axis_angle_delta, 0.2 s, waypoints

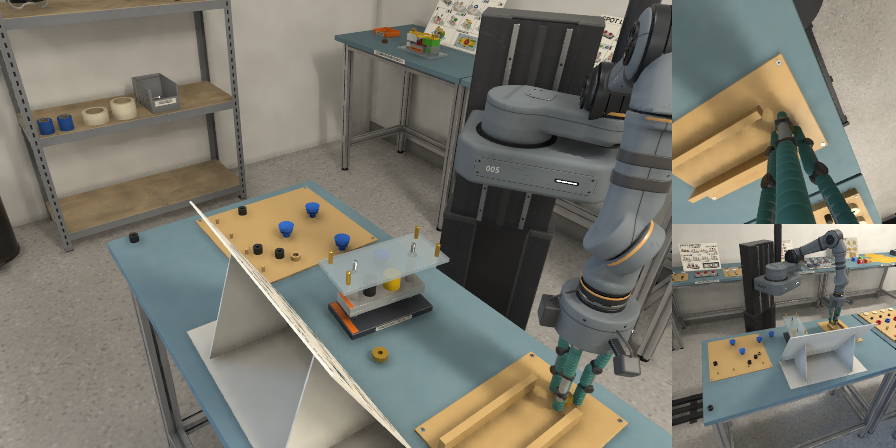R 439 163 16, 0 0 -100, -94 35 0, 26. Base. Camera 1089 20 678, -79 -30 -54, -37 93 2

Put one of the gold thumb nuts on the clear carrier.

position: 0.0 0.0 0.7; gripper: 1.9
base: 0.0 0.0 0.0
